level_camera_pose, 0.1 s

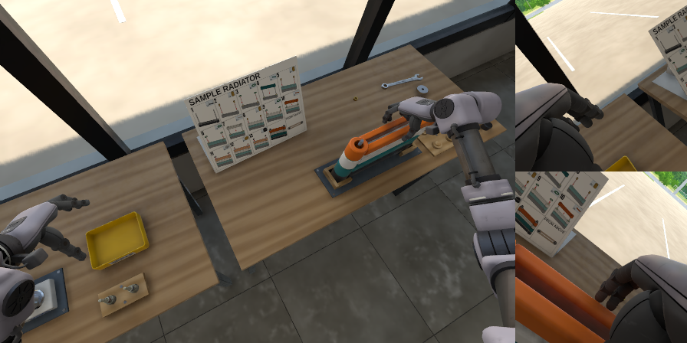R 437 649 466, 0 100 0, -47 0 89, 64, tips 15 7 124, 24 86 125, 5 86 125, -11 40 66, -27 38 60. L -383 538 123, 19 98 6, 30 0 -95, 96, tips 15 12 123, 26 -105 124, 5 -106 125, -16 -106 122, -40 -102 103. Base. Head -17 64. Camera 873, 0 90 44, 100 0 0
R609662367500600500453500589064t500500500i500500500m500500500r500500500l500500500 L404634281519598506530500405096t500500500i500500500m500500500r500500500l500500500 B500500500 E500500

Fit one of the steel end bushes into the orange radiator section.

R608652366500600500452500588055t500508500i500496500m500496500
